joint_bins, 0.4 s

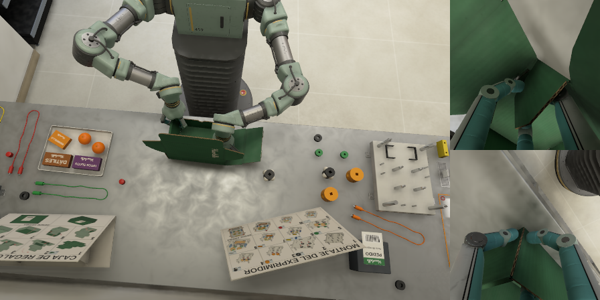R joints 110 26 -123 119 104 -73 3, 450 -118 25, 16 -2 -99, -32 95 -7, 20, tips 0 -20 144, 10 6 140, -15 16 143. L joints 87 23 -92 88 109 -99 -93, 570 89 20, 16 -1 -99, 97 -17 16, 0, tips 0 6 146, 9 -4 144, -5 -2 145. Torso joints 330. Base. Camera 912 103 1149, -30 0 -95, -7 100 2

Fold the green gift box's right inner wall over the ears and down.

128 127 128 127 130 128 127 16 128 128 128 129 129 129 126 129 130 128 128 128 128 128 128 128 47 128 128 128 128 128 128 128 128 128 128 128 128 128
